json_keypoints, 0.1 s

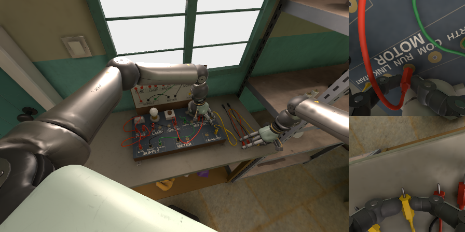R 631 -255 6, -5 12 -99, -42 90 13, 8, tips 0 -15 128, 23 95 136, 0 11 131, -23 90 138. L 647 86 70, 19 -8 -98, 2 100 -8, 5, tips 0 11 143, 23 -78 145, 0 -11 146, -23 -83 144. Base. Head 22 50. Camera 124 28 684, 59 24 -77, 38 -93 0
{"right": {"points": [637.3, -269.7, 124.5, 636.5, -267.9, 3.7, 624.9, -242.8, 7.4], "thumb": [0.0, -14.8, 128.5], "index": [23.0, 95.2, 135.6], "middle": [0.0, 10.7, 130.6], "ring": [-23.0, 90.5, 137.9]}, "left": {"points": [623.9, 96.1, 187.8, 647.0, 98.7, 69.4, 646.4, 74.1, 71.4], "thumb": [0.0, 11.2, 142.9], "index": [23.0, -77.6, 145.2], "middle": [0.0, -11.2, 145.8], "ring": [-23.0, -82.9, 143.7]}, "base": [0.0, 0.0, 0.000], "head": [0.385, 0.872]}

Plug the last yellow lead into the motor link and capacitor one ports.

{"right": {"points": [638.2, -269.2, 132.4, 635.6, -263.7, 12.2, 627.3, -245.7, 14.8], "thumb": [0.0, -13.4, 127.5], "index": [23.0, 95.5, 134.4], "middle": [0.0, 7.9, 129.3], "ring": [-23.0, 91.2, 137.7]}, "left": {"points": [623.2, 96.2, 173.9, 644.9, 96.9, 55.5, 644.4, 76.9, 57.0], "thumb": [0.0, -14.3, 128.8], "index": [23.0, -77.5, 145.2], "middle": [0.0, 29.1, 119.2], "ring": [-23.0, -87.9, 140.2]}, "base": [-0.1, -0.1, 0.000]}
